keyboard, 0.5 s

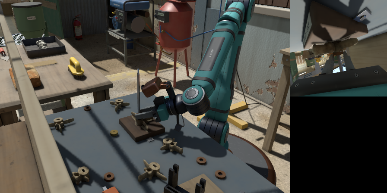R -21 509 842, -89 39 25, -27 0 -96, 29. Camera 579, 0 46 89, 100 0 0

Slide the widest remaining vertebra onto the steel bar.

> f1 z13
